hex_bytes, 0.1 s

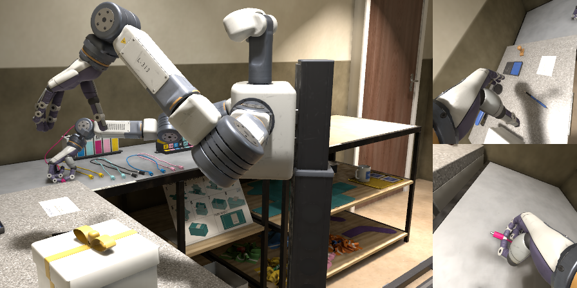R -561 463 1406, 14 95 -28, -90 0 -44, 0, tips 18 35 106, 19 56 108, 6 43 74, -10 40 66, -22 39 60. L -290 143 818, 0 100 0, 99 0 -11, 96, tips 15 12 123, 21 -106 124, 4 -106 125, -13 -107 122, -28 -104 102. Base. Camera 458, 0 22 98, 100 0 0

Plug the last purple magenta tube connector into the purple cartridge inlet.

80C8027E1800800800FEF7F37DD8017FF82B801800800800800800800800800800800800800800800800000800800800800800800800800800800800800800800800800800800
